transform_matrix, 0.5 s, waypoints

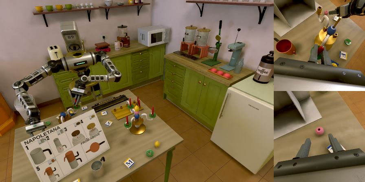R 570 -447 70, 73 -5 -68, -7 -100 0, 56. L 418 -149 172, 44 -56 -70, -77 -63 2, 11. Base. Camera 1516 -182 914, -74 39 -55, 49 87 -3
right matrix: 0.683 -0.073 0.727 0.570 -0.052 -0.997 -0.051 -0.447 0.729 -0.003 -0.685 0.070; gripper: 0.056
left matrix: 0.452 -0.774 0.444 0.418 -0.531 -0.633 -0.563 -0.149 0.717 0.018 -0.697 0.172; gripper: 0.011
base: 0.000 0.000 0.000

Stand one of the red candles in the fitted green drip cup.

right matrix: 0.684 -0.071 0.726 0.571 -0.051 -0.997 -0.050 -0.448 0.728 -0.003 -0.685 0.069
left matrix: 0.467 -0.773 0.429 0.420 -0.565 -0.634 -0.528 -0.153 0.680 0.004 -0.733 0.175; gripper: 0.030
